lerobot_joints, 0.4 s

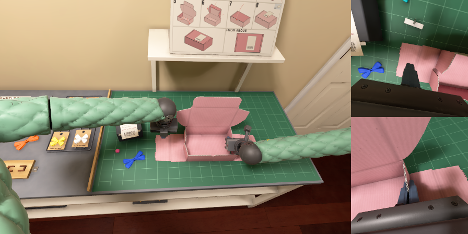R joints 68 42 -113 117 7 -71 105, 675 -133 31, 70 0 -71, -1 -100 0, 2. L joints 78 49 -107 113 67 -68 69, 665 206 87, 6 0 -100, -2 -100 0, 0. Torso joints 790. Base. Camera 249 223 796, 59 -9 -80, -5 -100 7
{"right_j1.pos": 67.7, "right_j2.pos": 41.8, "right_j3.pos": -113.1, "right_j4.pos": 116.7, "right_j5.pos": 6.7, "right_j6.pos": -70.9, "right_j7.pos": 105.3, "right_grip.pos": 2, "left_j1.pos": 77.5, "left_j2.pos": 48.7, "left_j3.pos": -106.9, "left_j4.pos": 112.8, "left_j5.pos": 67.3, "left_j6.pos": -68.1, "left_j7.pos": 69.3, "left_grip.pos": 0, "t1.pos": 790.5, "forward.pos": 0.0, "left.pos": 0.0, "turn_left.pos": 0.0}

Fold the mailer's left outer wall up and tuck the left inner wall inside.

{"right_j1.pos": 67.6, "right_j2.pos": 41.7, "right_j3.pos": -113.1, "right_j4.pos": 116.5, "right_j5.pos": 6.3, "right_j6.pos": -70.9, "right_j7.pos": 105.5, "right_grip.pos": 0, "left_j1.pos": 74.7, "left_j2.pos": 51.2, "left_j3.pos": -108.5, "left_j4.pos": 108.2, "left_j5.pos": 69.1, "left_j6.pos": -64.8, "left_j7.pos": 62.5, "left_grip.pos": 0, "t1.pos": 790.7, "forward.pos": 0.0, "left.pos": 0.0, "turn_left.pos": 0.0}
